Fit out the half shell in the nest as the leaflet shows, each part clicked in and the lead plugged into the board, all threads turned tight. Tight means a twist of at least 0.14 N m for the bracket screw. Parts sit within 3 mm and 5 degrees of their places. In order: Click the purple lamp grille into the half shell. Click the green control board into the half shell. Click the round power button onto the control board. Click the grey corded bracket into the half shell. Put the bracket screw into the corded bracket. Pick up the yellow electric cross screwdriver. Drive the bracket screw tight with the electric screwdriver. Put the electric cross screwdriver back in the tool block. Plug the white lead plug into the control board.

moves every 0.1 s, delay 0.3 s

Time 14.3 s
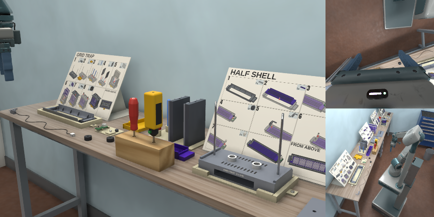C515 R394537479499600500451500587110e318439466

hold
B502500505
B508500519
B516501539
R502500502 B522501555
B525501563
R500500501 B526502563
B524501559
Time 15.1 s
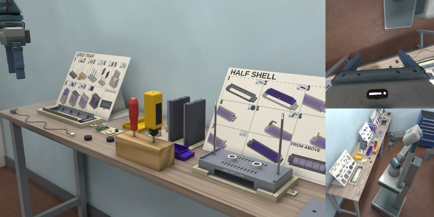C515 R402537491499600500442500582110e327439471

B519501546
B512500528
hold
R499500498
hold
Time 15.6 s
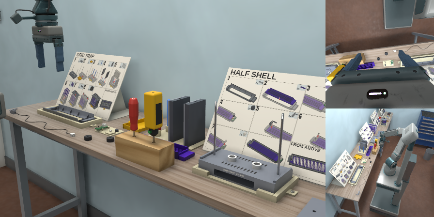C515 R414537517499600499428500569110e344439483

hold
hold
hold
R506502501500496500485
R515504502500491500470
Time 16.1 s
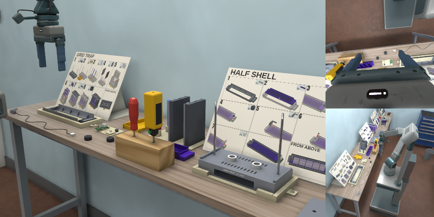C515 R414537516499600500428500570110e343439482

R528507504500484500500
R538510506500478500486
R548514507500471500500
R556516508500467500485
R559516509500466499500
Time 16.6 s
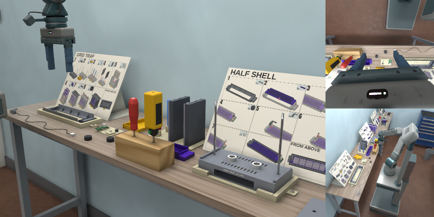C515 R424540518499600500415500552066e355446478

R559516509500465499485
R558516508500465499500
R558516508500465499485
R559515508500465498500
R559515509500466498495
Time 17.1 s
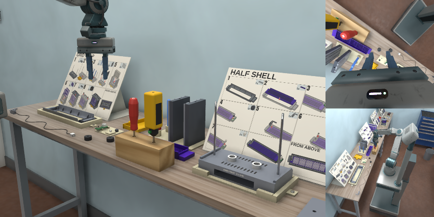C515 R455549522499600500400499492036e384468476

R557517507500467499500
R554520505500469499500
R546525500500476498500
R538530495500483498500e522529527
R529536489500490498500e516525521
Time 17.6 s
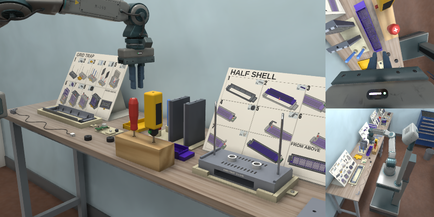C515 R485558526499600501423499436016e406490490

R521540486e511526513
R514542484e508524509
R510541486e508522509
R507537491e505520507
R504534494e504519505
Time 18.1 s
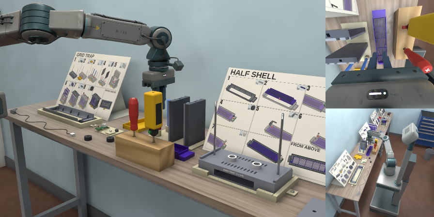C515 R499580520499600501435500424016e415505500

R501528496e503513504
R500523498e504506507
R501515499e502500508
R501509500
hold
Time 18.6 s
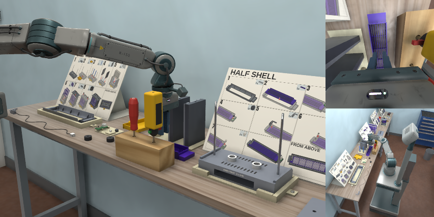C515 R501596517500600501435501424016e417513504

R499501500
hold
hold
hold
R501502500
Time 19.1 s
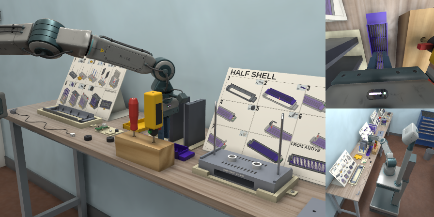C515 R501598517500600501435501424016e417513505

R501506500e502500507
R501510500e504500511
R501511500499500500500e505503512
R501512500e503504511
R501511500e503503511
R501507499e502501509
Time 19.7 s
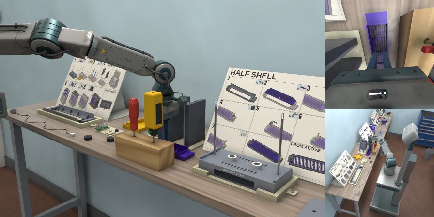C515 R501601517500600500435500424016e419514509

R500505500500500500518e502502506
hold
hold
hold
hold
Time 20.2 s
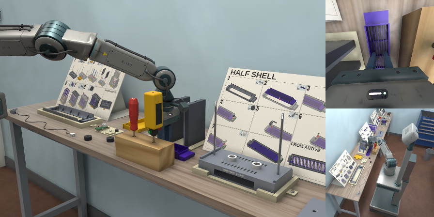C515 R501605517500600500435500424031e420515513

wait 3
R499495501
R499489501
R499479501e497488490
R496472503e496484485
R490467508e493474481
R482467516e490465482
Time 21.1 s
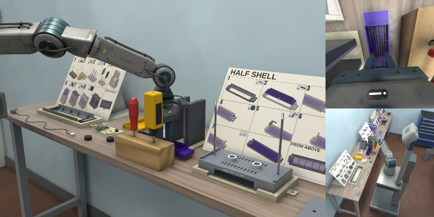C515 R501601518500600500435500424030e419512511

R472472525e489458486
R463480532
R457489536500500501500e486466489
R453494539e487472491
R452498541501500501500e489473499
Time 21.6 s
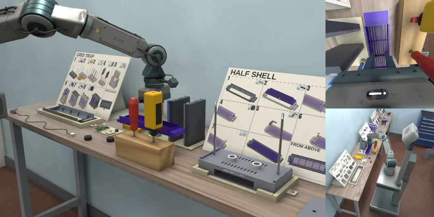C515 R490586528500600500435500424030e413492503

R452500543e491478501
R452502544e495486503
R453502543
R453503544500501501500
R453504545
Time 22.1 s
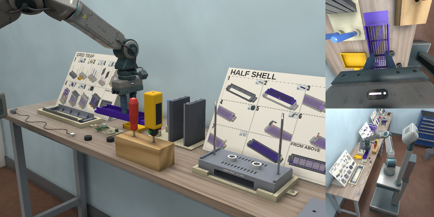C515 R465584549500600500435500424030e408479501

R453504544
R453504543e500486528
R454504544e500487533
R454504545501501501500e501490536
R454503544e501492537
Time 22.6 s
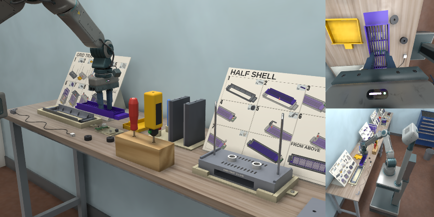C515 R440586573500600500434500425030e407472514

R453503543e503500534
R453504544500500500500e505507532
R454504543500501500500e504507536
R458506539e505511534
R463508534e507517529
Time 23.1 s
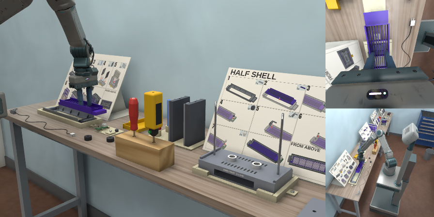C515 R415588596500600500434500425030e409470533

R473510525e505516524
R483511517
R491510508
R497506502
R500503499
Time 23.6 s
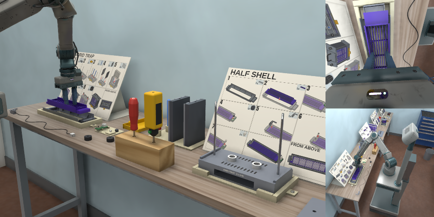C515 R399593612500600500433500426030e411476548

hold
hold
hold
hold
hold
hold
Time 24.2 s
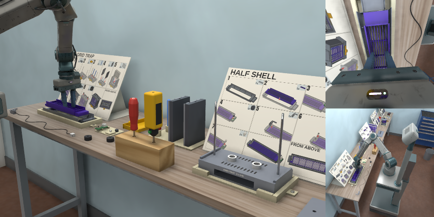C515 R398595613500600500433500426030e411477549

R501500500
R501501500
R502502500
R503503501
R503504501
R502504500499500500500
R501504500
R501505500e504508498
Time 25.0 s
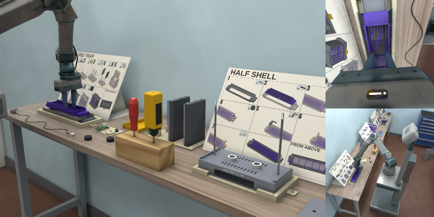C515 R399596613500600500433500426030e412479549

R500505500e506511495
R500505500e506512495
R500505500e504509497
R500505500
R500505500
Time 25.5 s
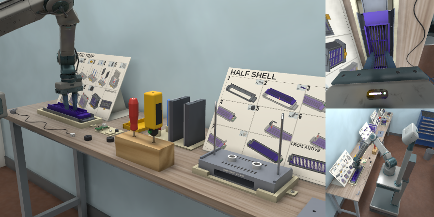C515 R399598613500600499433500426030e414483549

R500505500
R500505500
R500505500
R500506500
R500507499
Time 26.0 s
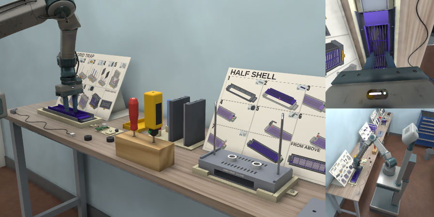C515 R399602613500600499433500426030e415486549

R500508499
R500509499
R500510499
hold
hold
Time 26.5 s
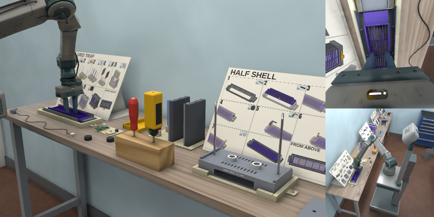C515 R399602613500600500433500426030e415486549

R500504499
R500500499500500500490
hold
hold
R500499500
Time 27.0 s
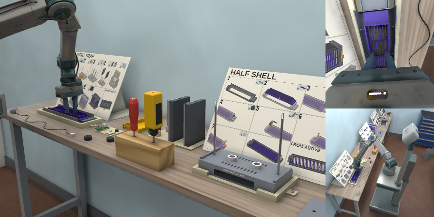C515 R399602613501600500433500426029e415486549

hold
hold
hold
R500498500
R500494500
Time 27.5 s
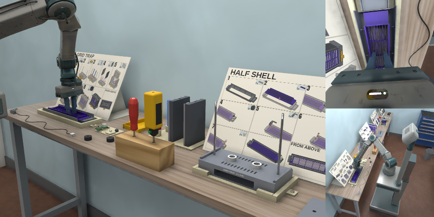C515 R399602613500600500433500426020e415486549

R504488496
R510484491
R520483483
R530485474
R541489464500499500500
R547493458
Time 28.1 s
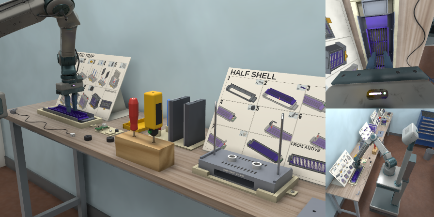C515 R402597610500600500433500426020e414481542

R549496456
R549497457500500500516e496501460
R545499460e496503466
R540503465e498507473
R529508474
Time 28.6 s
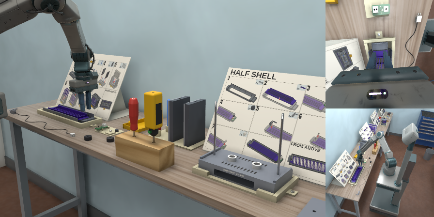C515 R425592590500600500434500425025e413480519

R518511484
R508511493
R503508498
R501505500
hold
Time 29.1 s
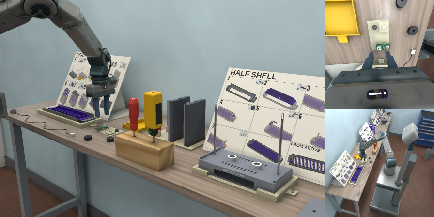C515 R441596576500600500434500425036e413485511

hold
R499499500
hold
hold
hold
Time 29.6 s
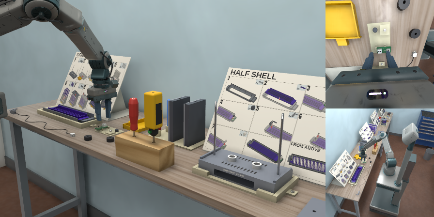C515 R441597576500600500434500425036e414486511

R500503500500500500487
R500505500
R500508500
R500510500
R500511500
R500510500500501500500
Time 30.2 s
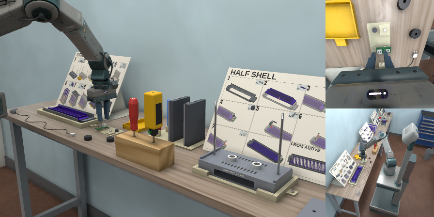C515 R441599576500600500434500425023e414487511

R500507499
R500504499
hold
hold
R501500500500500500477
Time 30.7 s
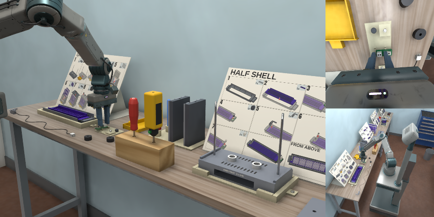C515 R441603575500600500433500426023e415490512

hold
R500500500
hold
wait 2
R500495500
R499489501
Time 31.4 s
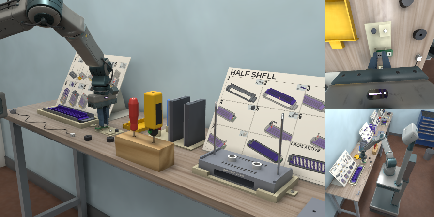C515 R441603576500600500433500426013e415490512

R496483504
R491479510
R483480520
R475484529
R470493534499500501500
R470501535e503496532
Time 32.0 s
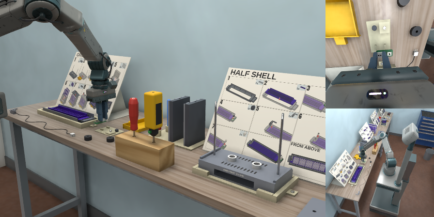C515 R439596578500600500433500426013e413484514

R476507528
R485509518
R493508508
R498507502
R500504500
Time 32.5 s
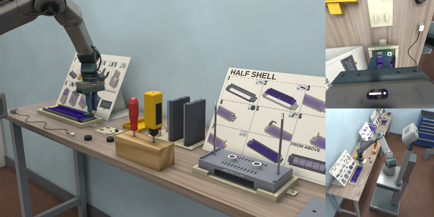C515 R425595595500600499433499426013e415483527

hold
hold
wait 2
R500500500
R499501500
R499503500
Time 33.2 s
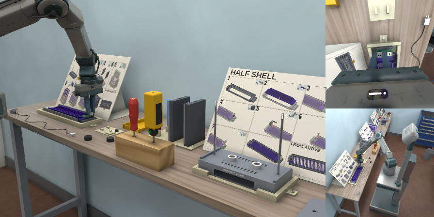C515 R424597596500600499433499426013e415484528

R499504500501500499500
R500504500502500499500
R500504500
R500505500
R500505500
R499505500501500499500
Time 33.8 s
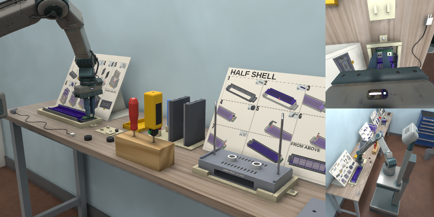C515 R424599596500600501433501426013e416485528

R499505499
R500505499
R500507500
R500508500501500500500
R500509500501500499500
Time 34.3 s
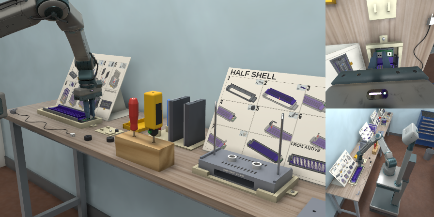C515 R424601596501600502433502426013e416486528

hold
hold
R500504499499500501500
R500501499499500502510
R499500499499500501506
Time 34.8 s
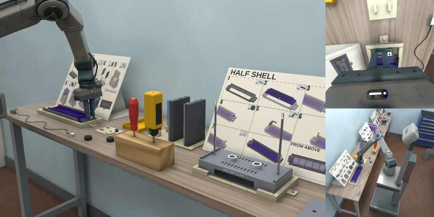C515 R424601596502600503433504426013e416486528

hold
hold
hold
hold
hold
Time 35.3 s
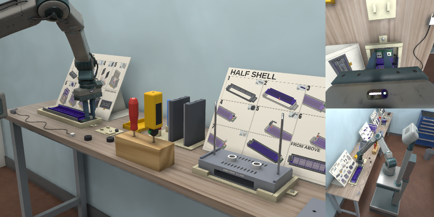C515 R424601595501600502433502426019e416486528

hold
R501497500
R501494500
R502489498500503500500
R505485495500508501500
R512484489500516501500
R518487483500525501500
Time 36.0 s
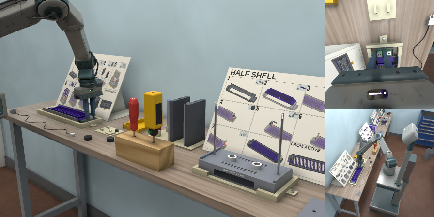C515 R424599595501600502432502427019e415485527

R524493477500534501500
R528497472500540501500
R531499470499543501500e496494488
R531499470499543501515e496494491
R531500471499543501500
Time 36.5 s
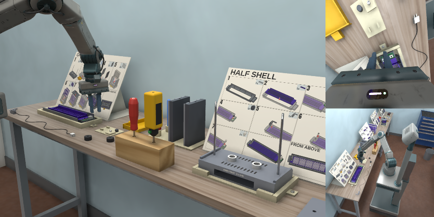C515 R434593585500600501405501469019e413480519

R530500471499543500500e499504486
R527503473499539500500e501510484
R523506476500533500500
R516510484500524500500
R511512490499515500500
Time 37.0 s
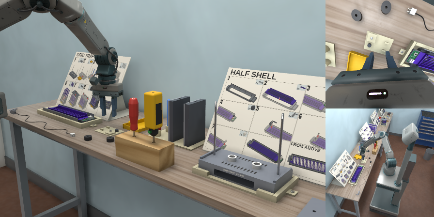C515 R450593570499600500411500545034e412481513

R505511496500507500500
R501509498500502500500
hold
R500501501
hold
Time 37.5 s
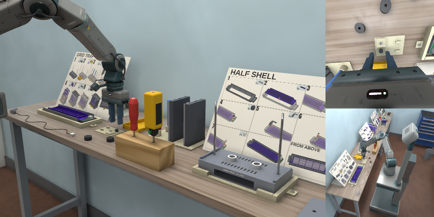C515 R455599565499600500425499567034e413485512

hold
hold
R500502501500500500488
R500505502
R500509502
R499512503
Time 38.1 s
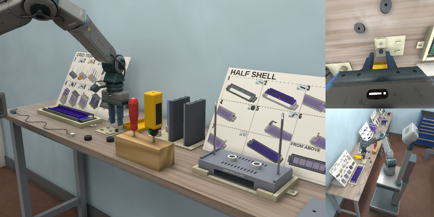C515 R455599565499600499425500566023e414485512

R499513503
R499511502
R500508501
R500505500
hold
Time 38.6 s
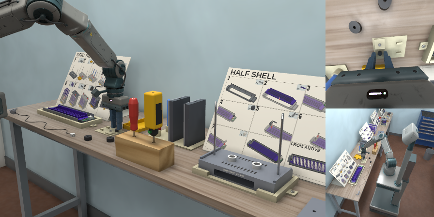C515 R455605566499600499425500566022e415489514

hold
R500499500500500500478
hold
hold
hold
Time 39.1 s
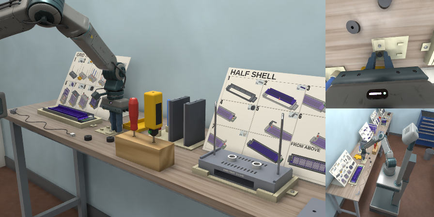C515 R455606566499600499425500566013e416490514

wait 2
R500495500
R499489501
R494482504
R487478508
R476478516e493481501
R464481524e494484503
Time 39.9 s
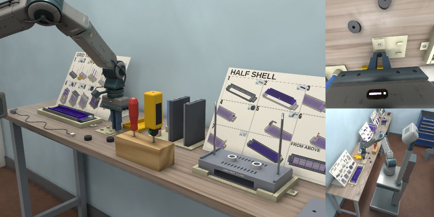C515 R454602567499600500425500566013e414487513

R454487530e495483512
R448492534
R450496533
R456499529
R467504522
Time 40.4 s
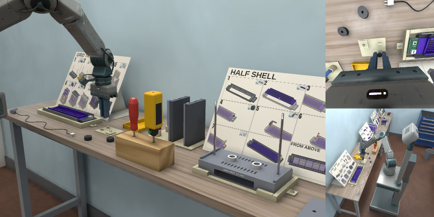C515 R437594578500600499425500566013e411477519

R478508515
R489508507
R497506502
R500504500
hold
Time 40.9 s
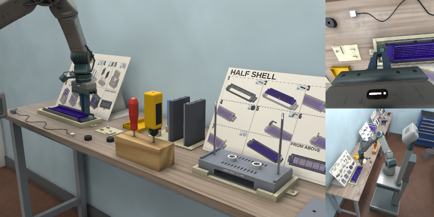C515 R419595590499600499425500566013e411475529

hold
hold
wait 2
R500501500e502504497
R500503500e503507495
R500505499e504510494
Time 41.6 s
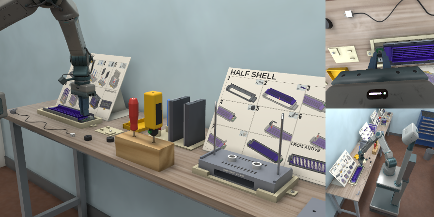C515 R419596590499600499425500566013e412476529

R499505500e504509495
R499505500
R500505500
R500506500
R500506500
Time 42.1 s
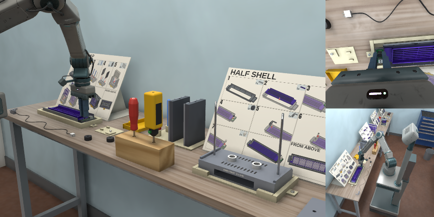C515 R419599590499600499425500566013e414480527

R500505500
R500506500
R500506500
R500507500500501500500
hold
